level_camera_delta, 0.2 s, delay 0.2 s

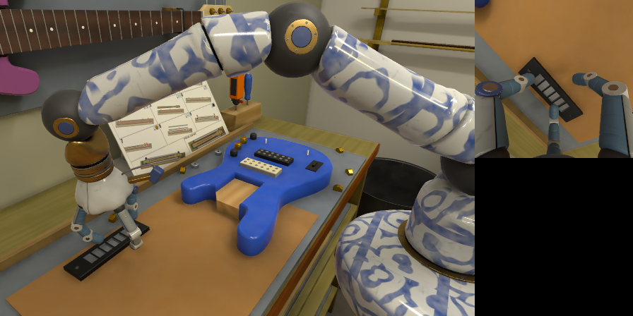R -208 401 468, 8 98 18, -21 19 -96, 67, tips 0 -42 144, 36 21 144, -36 21 144. Base. Camera 459, 1 45 89, 100 -3 0

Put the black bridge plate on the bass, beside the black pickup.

R494498511509542502499t500500499i500500500m500500500 B500500500
